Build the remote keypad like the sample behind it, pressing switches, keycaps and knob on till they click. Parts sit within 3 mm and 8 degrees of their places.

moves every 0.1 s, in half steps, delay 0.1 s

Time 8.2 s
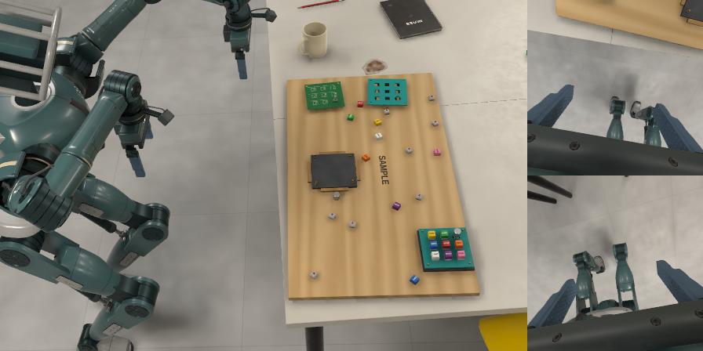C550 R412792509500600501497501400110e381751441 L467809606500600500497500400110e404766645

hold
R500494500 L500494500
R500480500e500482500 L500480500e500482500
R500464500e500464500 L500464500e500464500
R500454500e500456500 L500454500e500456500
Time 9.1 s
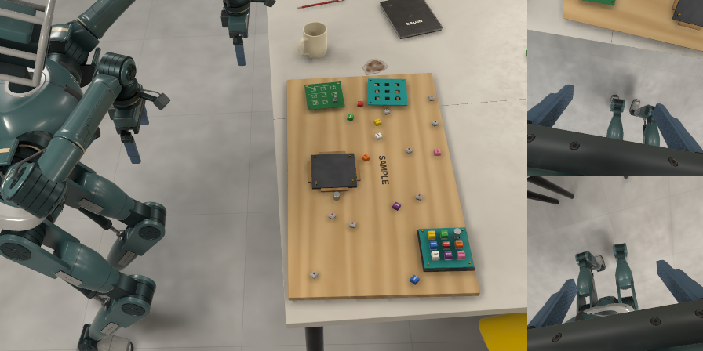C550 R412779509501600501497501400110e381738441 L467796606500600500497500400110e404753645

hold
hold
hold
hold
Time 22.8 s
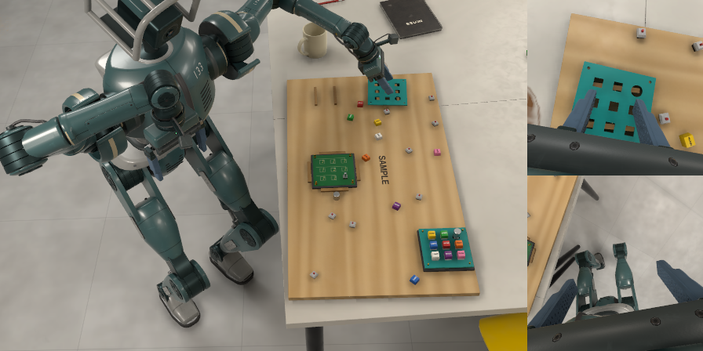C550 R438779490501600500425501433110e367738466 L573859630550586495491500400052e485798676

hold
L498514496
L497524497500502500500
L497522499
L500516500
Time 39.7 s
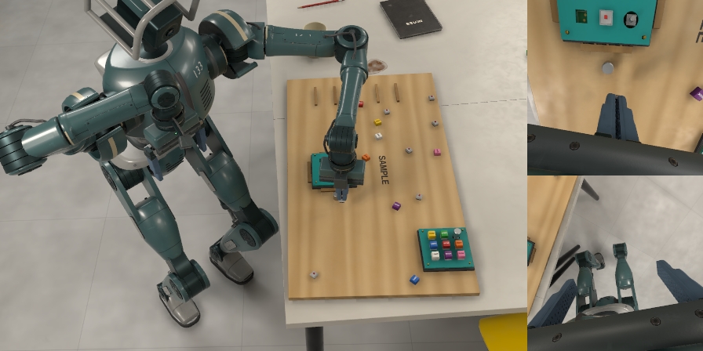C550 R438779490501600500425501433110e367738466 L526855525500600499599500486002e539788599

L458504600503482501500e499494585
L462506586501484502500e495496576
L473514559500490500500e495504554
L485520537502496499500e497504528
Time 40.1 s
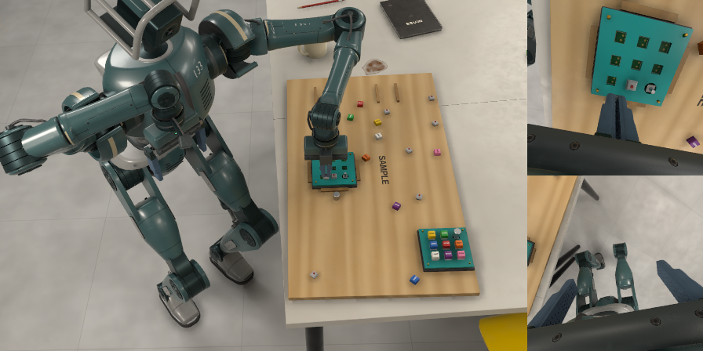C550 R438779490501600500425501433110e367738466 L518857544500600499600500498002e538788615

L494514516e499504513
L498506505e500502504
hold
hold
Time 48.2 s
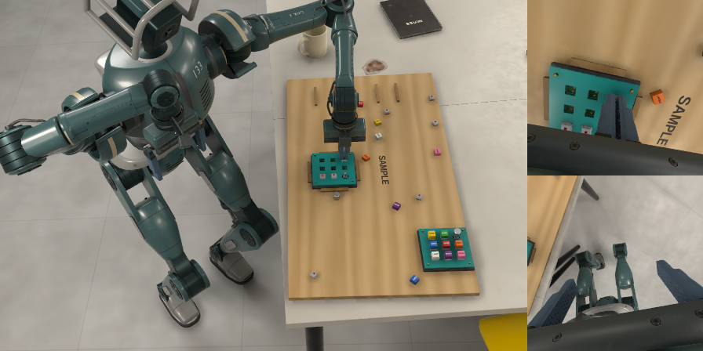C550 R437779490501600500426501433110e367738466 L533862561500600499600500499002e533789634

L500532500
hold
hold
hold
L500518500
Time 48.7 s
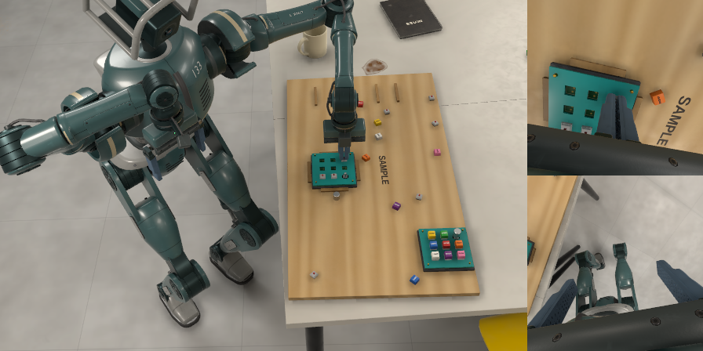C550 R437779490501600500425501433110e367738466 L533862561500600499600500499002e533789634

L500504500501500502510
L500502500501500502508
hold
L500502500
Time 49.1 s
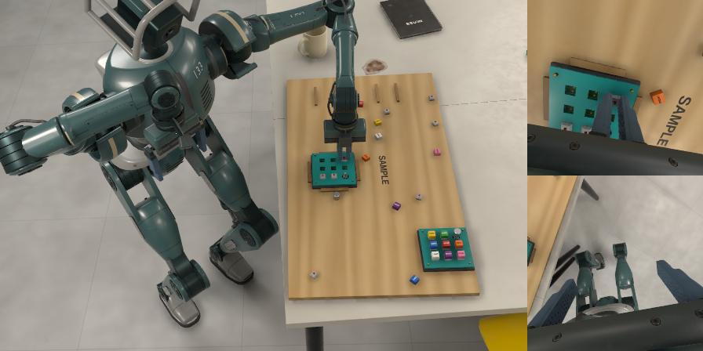C550 R438779490501600500425501433110e367738466 L533862561499600500600501499010e533789634

L500500500
L500490500
L504480498500502500515
L522476484500504500500
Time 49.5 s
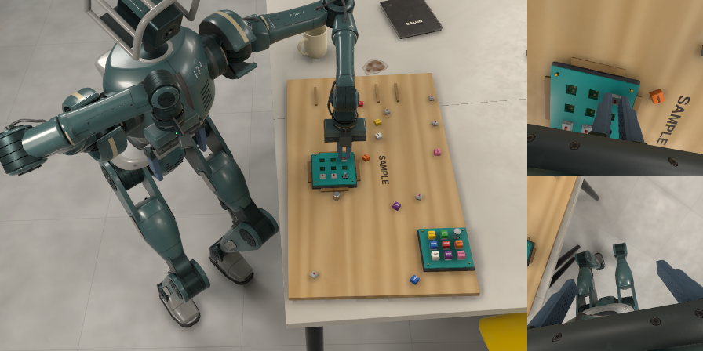C550 R438779490501600500425501433110e367738466 L533859561499600500600501498012e533788634

L543480469500508500500
L564488451500514500500e520492450
L583494439500518500500
L594496430500522500500
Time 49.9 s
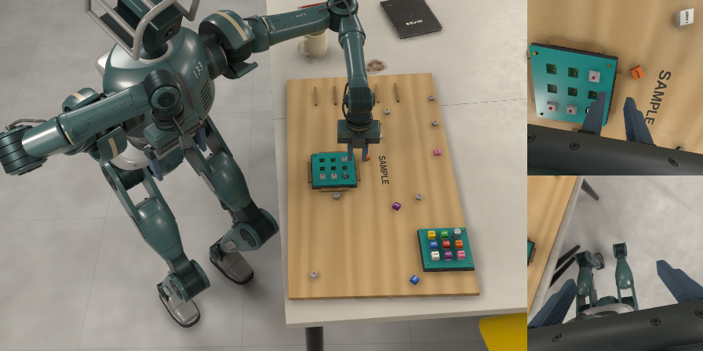C550 R438779490501600500425501433110e367738466 L547856551499600500599501489025e536787624

L598500428500526500500
L599500427499526498500
L598502428499524498500
L589504434499520498500
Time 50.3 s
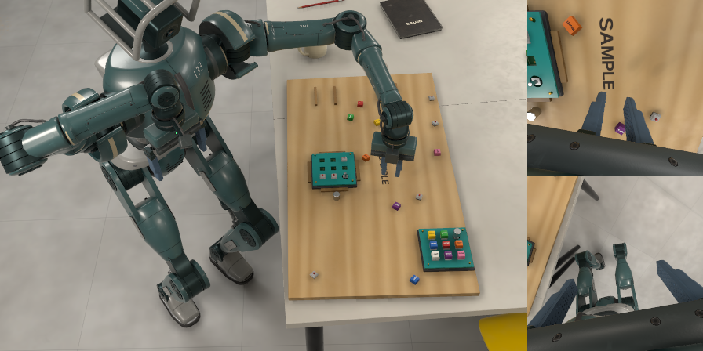C550 R438779490501600500425501433110e367738466 L568856536499600500596501471025e540789604

L578508443499516498500
L554518459499512498500
L531526476
L513520490
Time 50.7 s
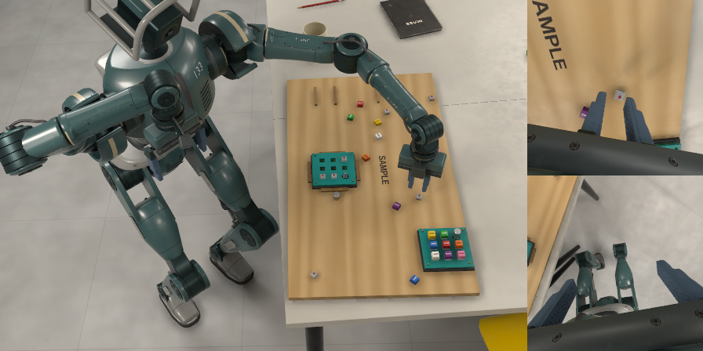C550 R438779490501600500425501433110e367738466 L580860527499600500593501463025e538792587

L506508498
hold
L500500500
L500502500500500500484
L500510500
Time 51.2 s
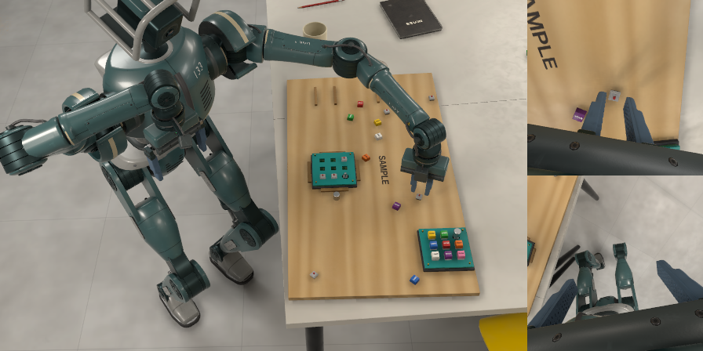C550 R438779490501600500425501433110e367738466 L581861526500600500593500463025e538792586

L498520501
L500522500
L500516500
hold
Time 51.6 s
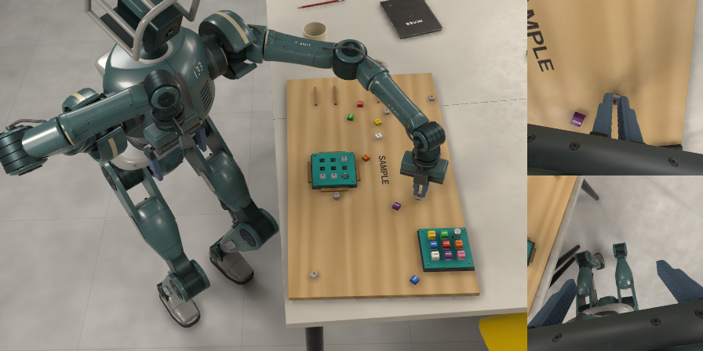C550 R438779490501600500425501433110e367738466 L581864526500600500593500462009e537794586

hold
L500504500500500500491
hold
hold
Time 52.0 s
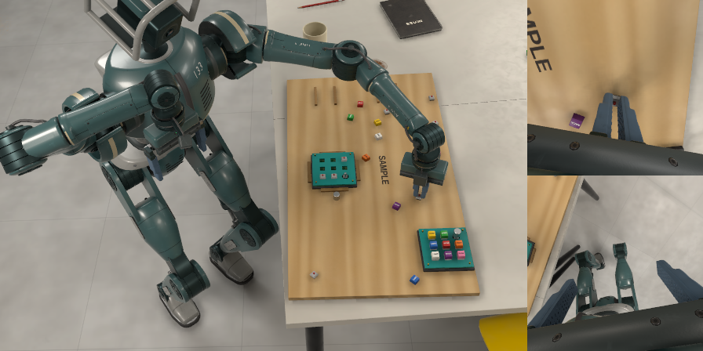C550 R438779490501600500425501433110e367738466 L581864526500600500593500462003e537794586

hold
hold
hold
L499482503
L497462503
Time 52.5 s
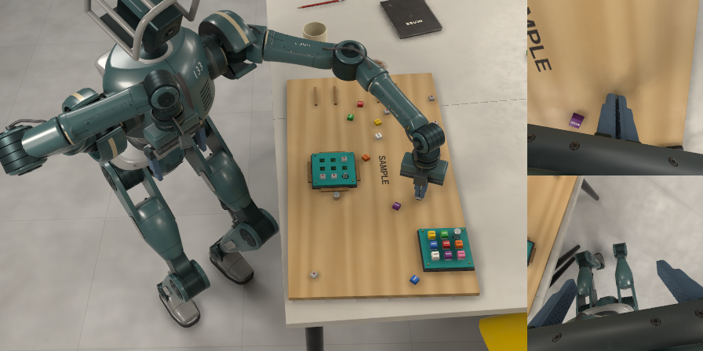C550 R438779490501600500425501433110e367738466 L581863526500600500593500462002e537794586

L482454510500496500500
L463462520500492500500e510468550
L438478537500488500500e512474573
L416488549500482500500
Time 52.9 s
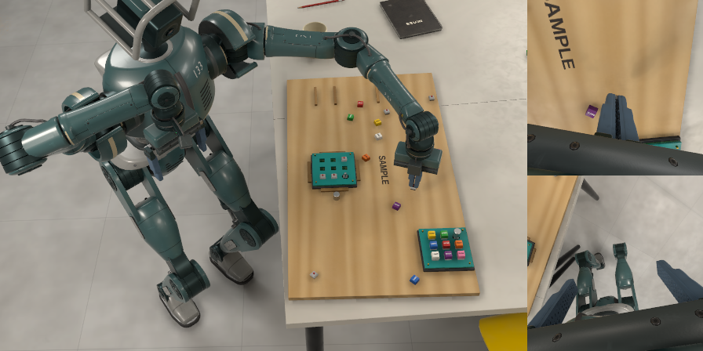C550 R438779490501600500425501433110e367738466 L573855531501600500595499468002e539788597

L404496556501476502500
L399498558501474502500
L397502559501474502500
L399502558501476502500
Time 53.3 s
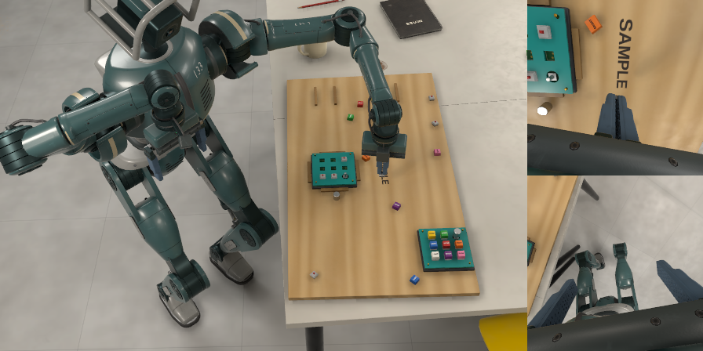C550 R438779490501600500425501433110e367738466 L551855543501600500599499485002e538787616

L409506552501480502500
L423510544501484502500
L446518532501490502500
L468524518500494500500
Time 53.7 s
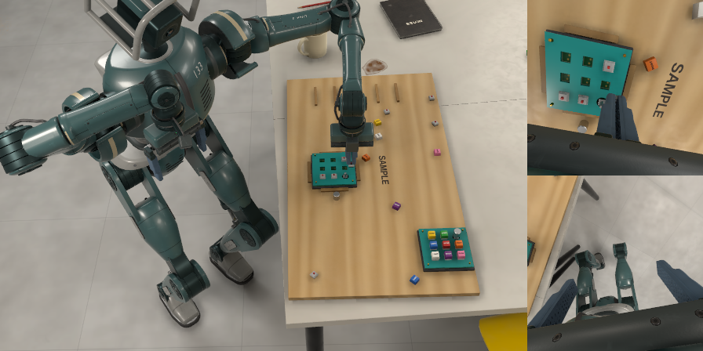C550 R438779490501600500425501433110e367738466 L534857552500600500600500497002e536788626

L486516508
L496506502
hold
hold
L500502500
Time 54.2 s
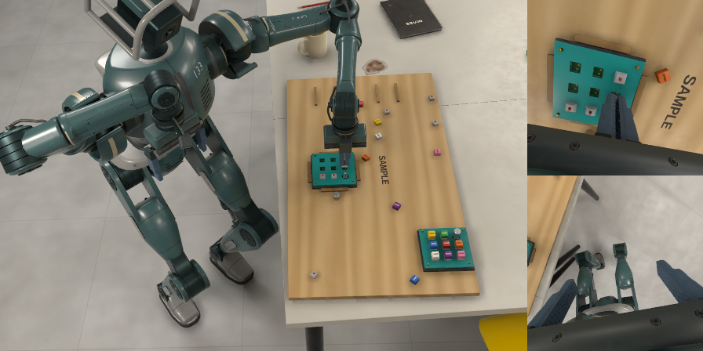C550 R438779490501600500425501433110e367738466 L533859553500600500600500499002e536788627

L500506500
L500510500
L502512499
L502516499
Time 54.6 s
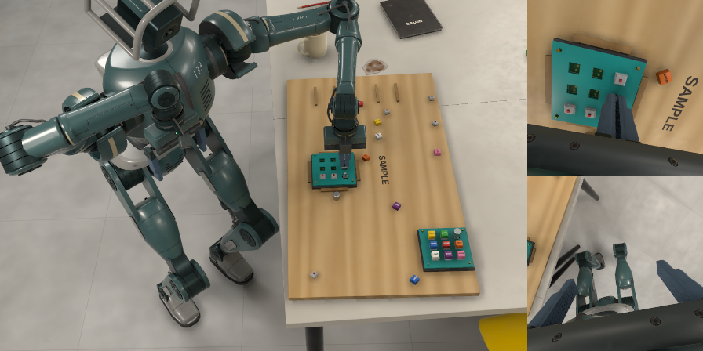C550 R438779490501600500425501433110e367738466 L533861553500600500600500499002e536789627

L500518500
L500524500
L500534500
hold
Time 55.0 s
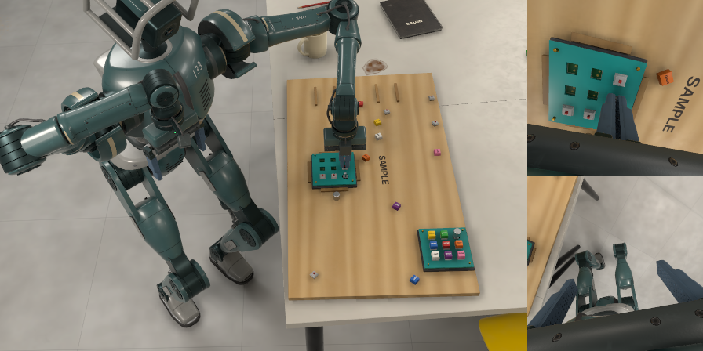C550 R437779490501600500426501433110e367738466 L533862553501600499600499499003e536789627

L500534500
hold
hold
L500518500e502496495
L500504500502500504510
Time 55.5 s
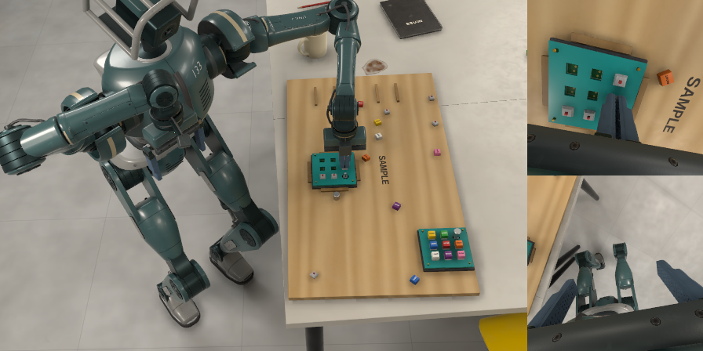C550 R437779490501600500425501433110e367738466 L533862553501600499600499498002e536789626

L500500500501500502508
hold
hold
hold
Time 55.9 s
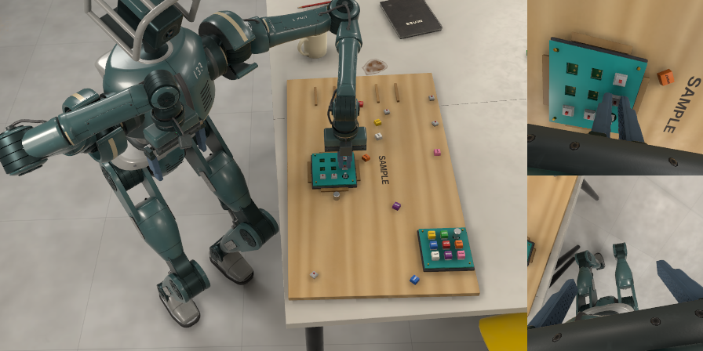C550 R438779490501600500425501433110e367738466 L533862553500600500600500498011e536788626

L500490500
L502478504500500500515
L513474521500498500500
L525478539500494500500
L541486561500492500500
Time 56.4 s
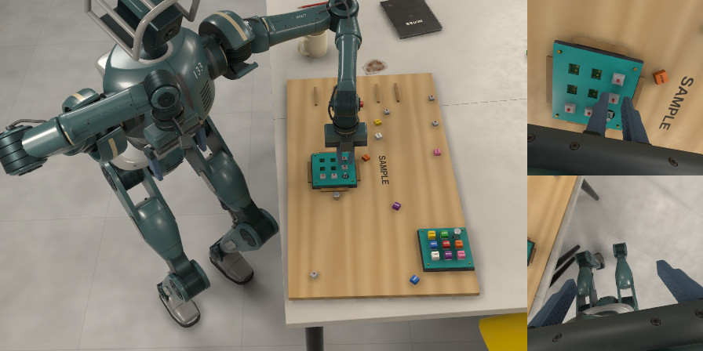C550 R438779490501600500425501433110e367738466 L535857558500600500600500501025e534787632

L551494578500488500500
L558500591500486500500
L560502594501484502500
L562502595501482502500
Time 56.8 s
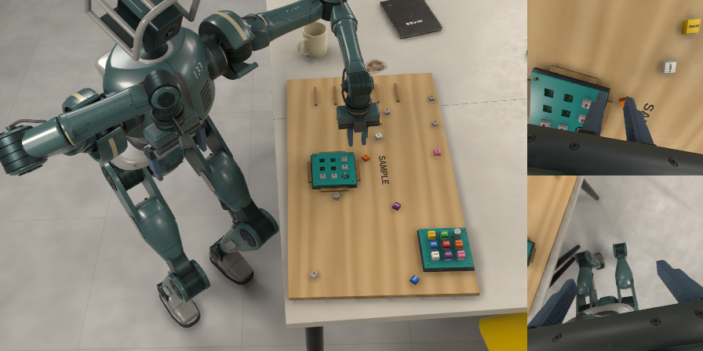C550 R438779490501600500425501433110e367738466 L546856574500600500600500509025e525787647

L561500593502484499500
L562500595502484499500
L560502594500484500500
L556504585499488498500
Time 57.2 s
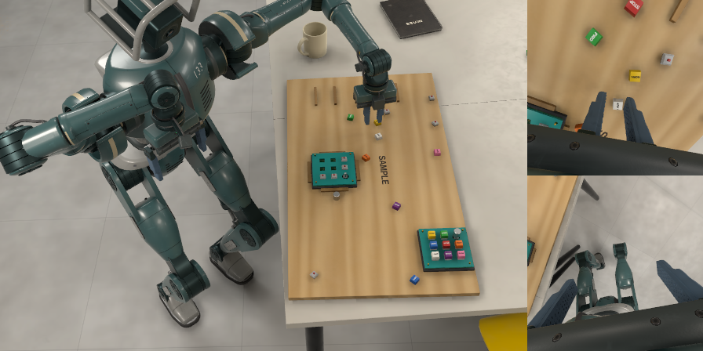C550 R438779490501600500425501433110e367738466 L559856595499600500598501522025e517787657

L546508572500490500500
L531518548502494499500
L519524529
L509516511
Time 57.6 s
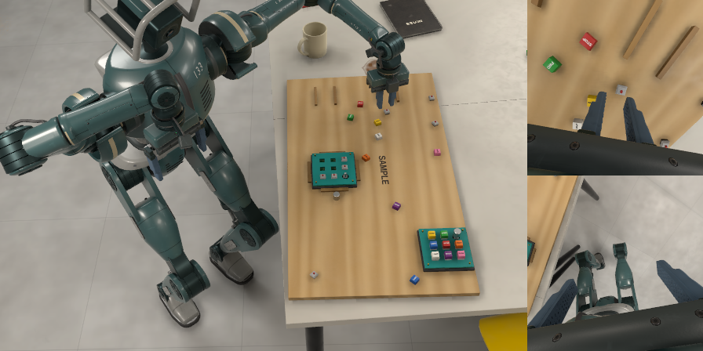C550 R438779490501600500425501433110e367738466 L568859609500600500596500528025e515786659

L503506503500498500500
L499500498
L499500498500500500500
L500502500500502500484
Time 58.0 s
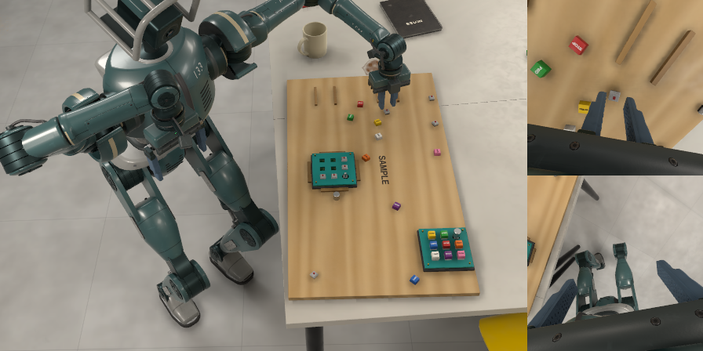C550 R438779490501600500425501433110e367738466 L568860609500600500596500528025e515786659

L500512500
L499520498
L499520498
L500514500
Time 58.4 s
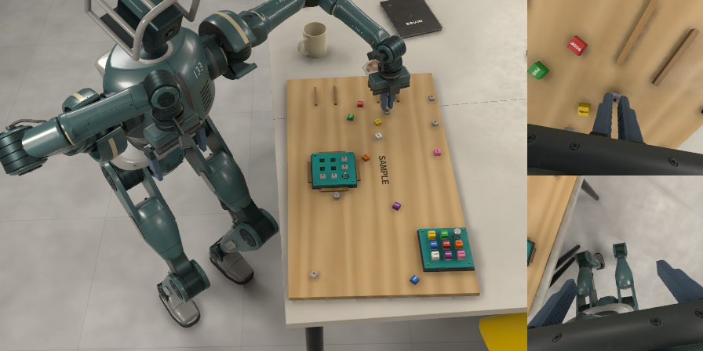C550 R438779490501600500425501433110e367738466 L568863609500600500596500528009e516786658

L500508500
hold
hold
L500502500500500500491
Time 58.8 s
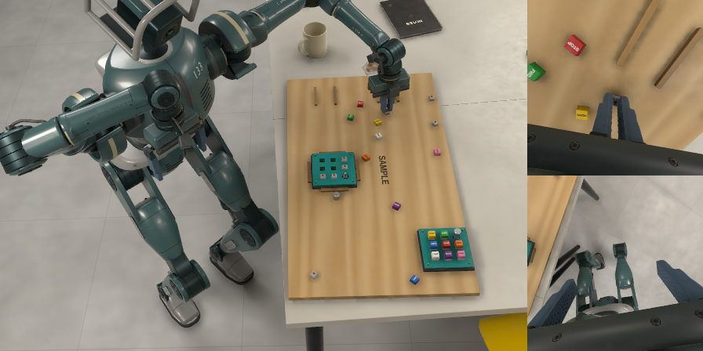C550 R438779490501600500425501433110e367738466 L568864609500600500596500528009e516786658

hold
hold
hold
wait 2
L500482500
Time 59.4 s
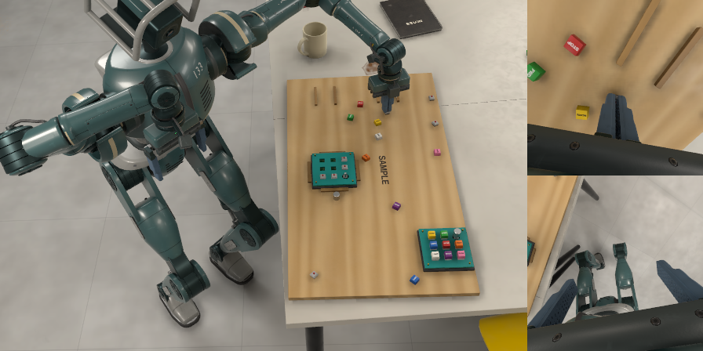C550 R438779490501600500425501433110e367738466 L568864609500600500596500528002e516786658

Re502500499 L497462497e491506508
L481458482500504500500
L463468459500508500500
L440482434500510500500
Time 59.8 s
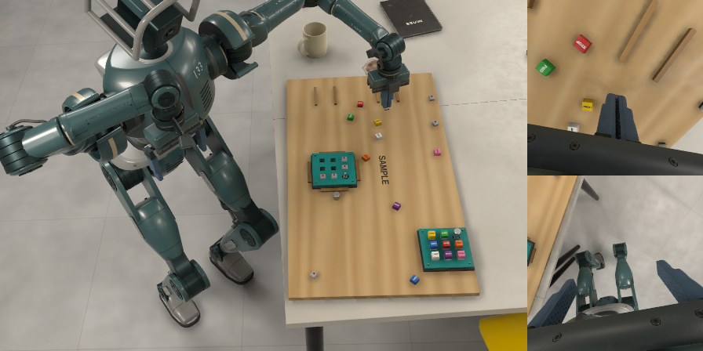C550 R438779490501600500425501433110e367738466 L565857606500600500597500526002e515787660

L424494417500514500500
L415498408500518500500
L414500404501520502500
L414500404501520502500
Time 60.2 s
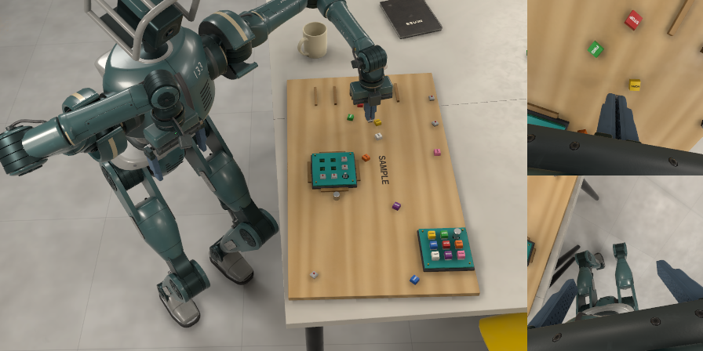C550 R438779490501600500425501433110e367738466 L549855588500600500599500515002e520787654

L414500406500518500500
L419502413498516501500
L428506422498514501500e544500429
L447514442e533498440
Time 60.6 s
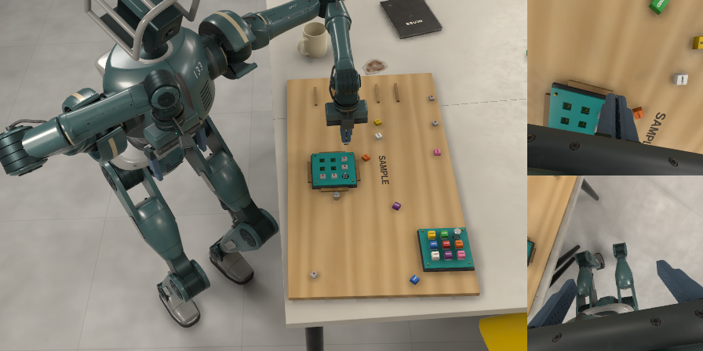C550 R438779490501600500425501433110e367738466 L531856568500600500600500501002e530788639

L470518465500504500500
L485514485
hold
hold
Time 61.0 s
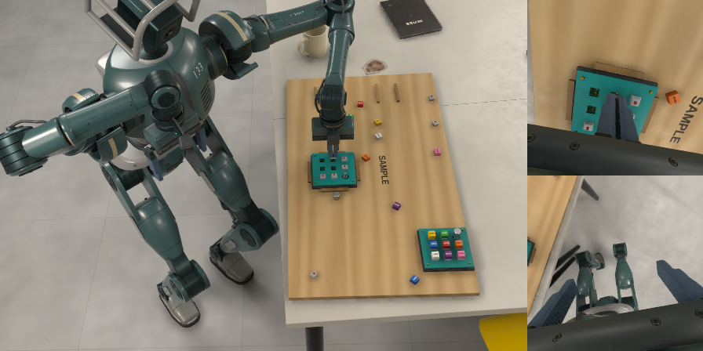C550 R438779490501600500425501433110e367738466 L525859561500600501600500498002e533788634

hold
L500502500
L502506499
L502510499
L500512500498500501500
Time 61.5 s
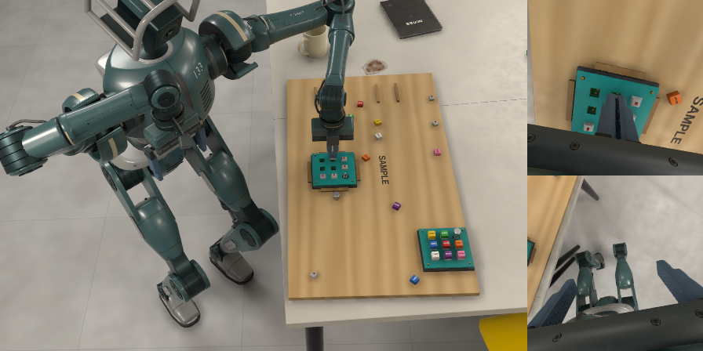C550 R438779490501600500425501433110e367738466 L525860561500600500600500498002e533788634

L500516500
L501518502
L501524502
L501534502
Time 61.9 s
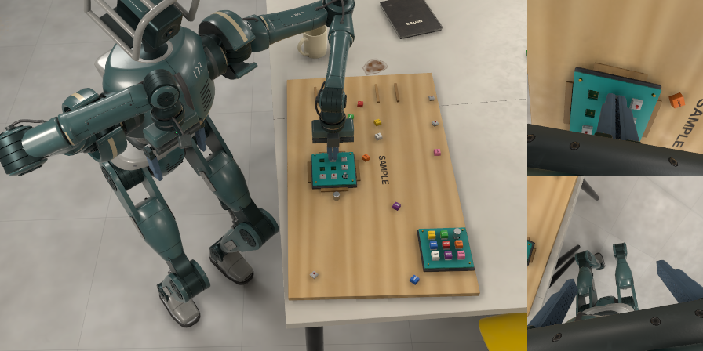C550 R437779490501600500426501433110e367738466 L525862561500600499600500498002e533789634

hold
hold
L501534502
hold
L501530502
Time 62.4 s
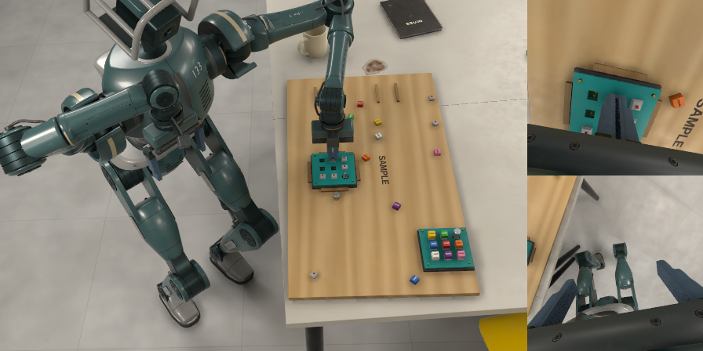C550 R437779490501600500425501433110e367738466 L525862561500600499600499498002e533789634

L500518500
L500504500503498503510
L500502500501498502508
L500502500500500500500
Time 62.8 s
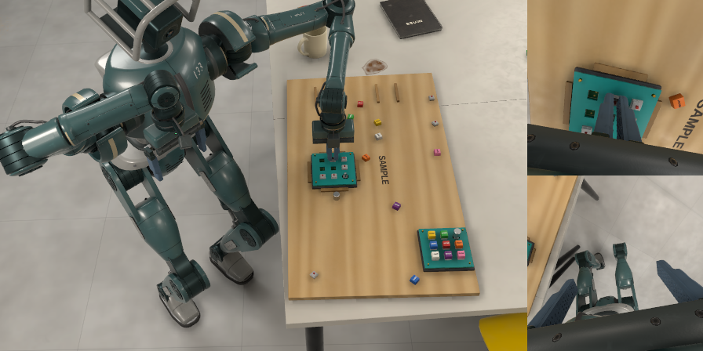C550 R438779490501600500425501433110e367739466 L525861561499600500600501499011e533789634

hold
L501498502
L501490502
L505478502500500500515
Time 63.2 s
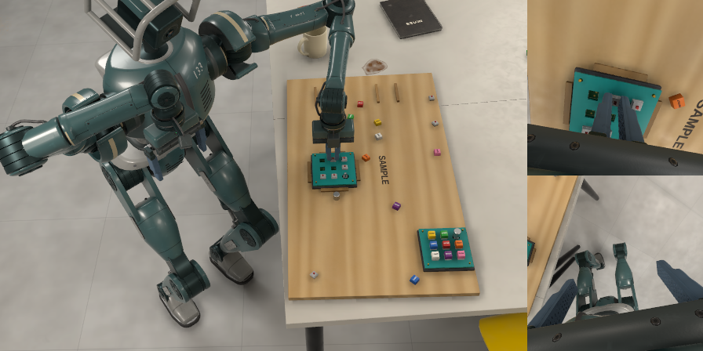C550 R438779490501600500425501433110e367738466 L525861561499600500600501499010e533789634

L523476508500496500500
L545480520500492500500
L574488531500490500500
L593494539500486500500
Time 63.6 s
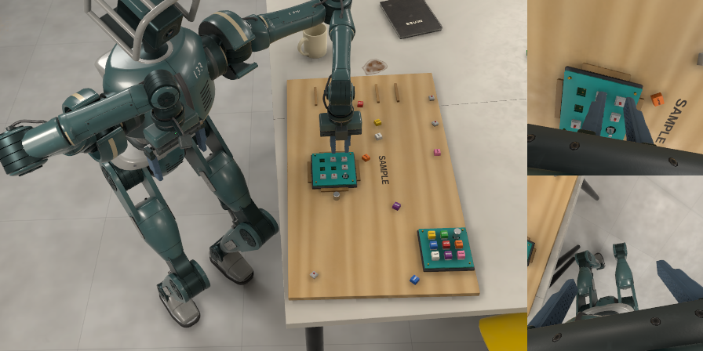C550 R438779490501600500425501433110e367738466 L535856565499600500600501504025e530788639

L604498545500482500500
L609500547500480500500
L611502546500478500500
L610500544499478498500
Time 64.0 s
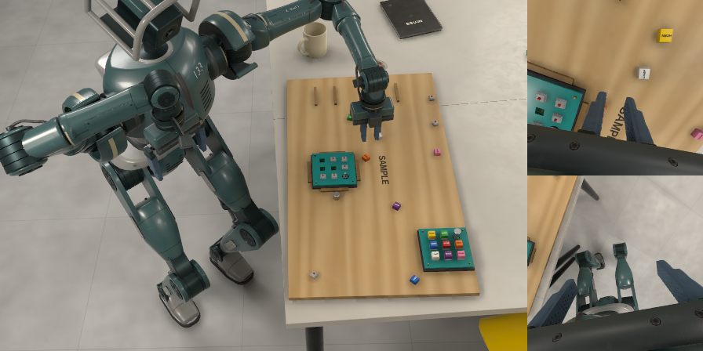C550 R438779490501600500425501433110e367738466 L558856575499600500598501518025e528788643

L611500546499478498500
L611500546500478500500e514496481
L610500544502480499500e517494469
L608500545501482497500e520498461
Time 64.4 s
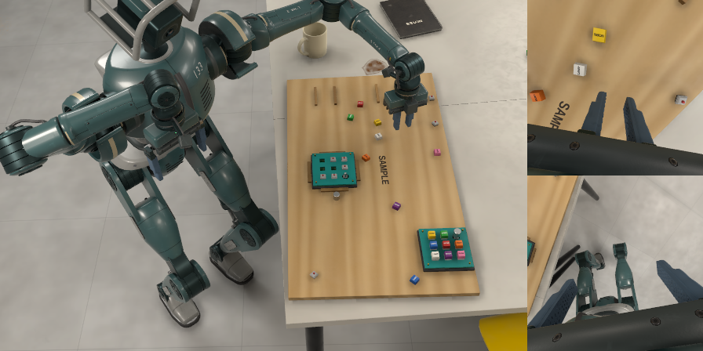C550 R438779490501600500425501433110e367738466 L582856586499600500594501534025e531787639

L600506540501484497500e522502454
L584510534499488498500
L560516522499492498500
L536522513
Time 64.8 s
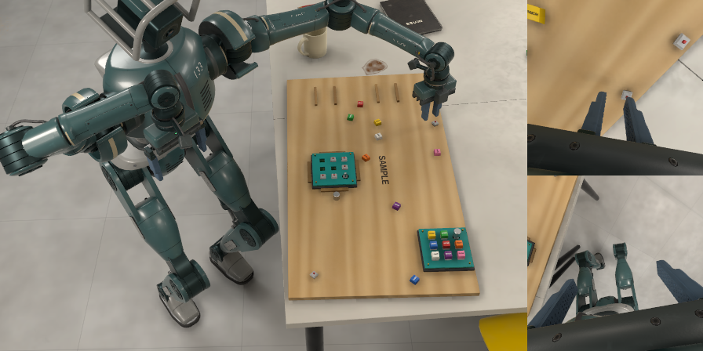C550 R438779490501600500425501433110e367738466 L600858594499600499590501543025e535788629

L514516503
L504508500502500499500
hold
hold
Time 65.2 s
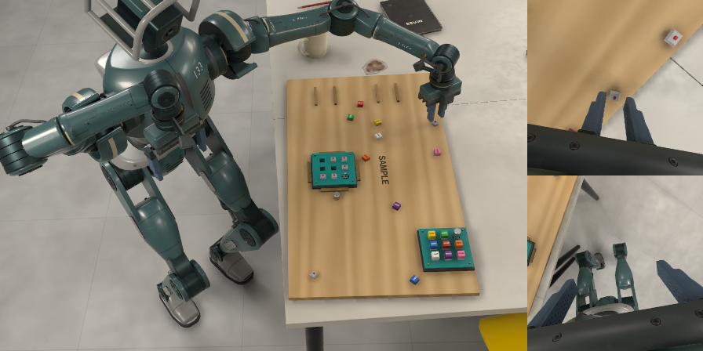C550 R438779490501600500425501433110e367738466 L602860595500600500590500543025e536789626

L500510500500498500484
L500520500
L500520500
L500514500
